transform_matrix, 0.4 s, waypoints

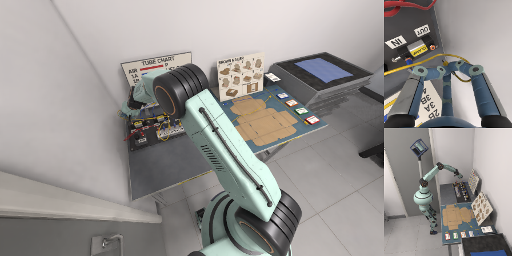R 660 368 148, 45 47 -76, 52 55 65, 0, tips 0 -2 139, 10 3 143, -10 3 143. Base. Head -20 53. Camera 39 184 709, 56 -21 -80, -34 -94 0
matrix: -0.727 0.522 0.447 0.660 0.687 0.555 0.469 0.368 -0.003 0.648 -0.762 0.148; gripper: 0.000; thumb: 0.000 -0.002 0.139; index: 0.010 0.003 0.143; middle: -0.010 0.003 0.143
base: 0.000 0.000 0.000
head: -0.350 0.926

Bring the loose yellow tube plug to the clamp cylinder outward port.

matrix: -0.717 0.485 0.501 0.668 0.697 0.500 0.513 0.370 -0.001 0.717 -0.697 0.114; gripper: 0.027; thumb: 0.000 0.014 0.127; index: -0.022 -0.012 0.114; middle: 0.022 -0.012 0.114
